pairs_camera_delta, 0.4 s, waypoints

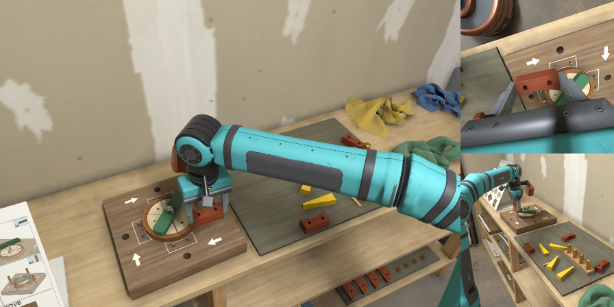R -56 141 886, 2 74 67, -93 26 -26, 75. Camera 1710, -1 -75 -67

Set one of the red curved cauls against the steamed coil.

position x=-68 y=+31 z=+7 rotation rx=+0.2 ry=-3.3 rz=-2.2 grip=-10
